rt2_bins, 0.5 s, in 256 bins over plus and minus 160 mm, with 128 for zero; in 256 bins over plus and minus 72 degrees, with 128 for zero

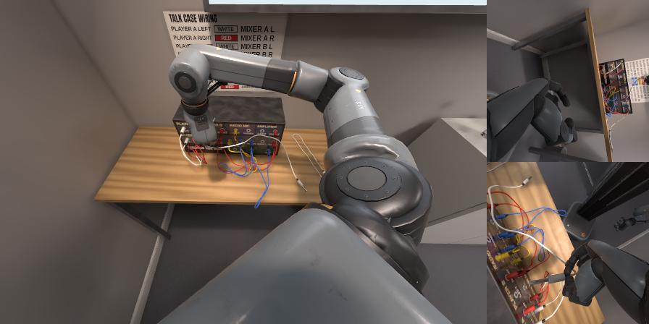R 520 -172 1073, 66 -6 -75, -73 15 -66, 0, tips 15 37 108, 24 51 109, 6 44 66, -13 42 59. L 84 144 738, 21 -96 20, -87 -9 49, 12, tips 17 -26 108, 26 -66 109, 6 -44 75, -13 -40 67. Base. Head -35 52. Camera 111 -43 1445, 50 -36 -79, -58 -82 0

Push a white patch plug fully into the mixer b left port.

0 154 149 52 128 127 169 255 128 129 127 128 127 127 128 129 126 128 129 127 128 128 128 128 128 128 222 128 128 128 128 128 128 128 128 128 128 128 128 128 128 128 128 128
